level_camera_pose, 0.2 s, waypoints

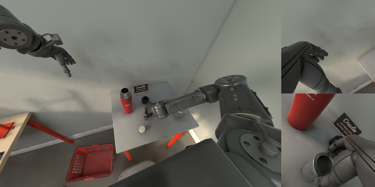R 53 575 327, 0 100 0, -35 0 94, 48, tips 13 9 105, 20 69 105, 5 68 106, -8 34 56, -18 32 50. L -299 230 347, 11 99 4, 30 0 -95, 81, tips 13 10 103, 18 -89 104, 3 -90 105, -11 -90 102, -24 -88 86. Base. Camera 643, 0 75 66, 100 0 0
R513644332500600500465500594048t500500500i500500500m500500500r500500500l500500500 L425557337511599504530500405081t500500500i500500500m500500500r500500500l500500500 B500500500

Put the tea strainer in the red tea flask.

R513644332500600500465500594032t500502500i499500500m500500499 L428570335536593510522502402081
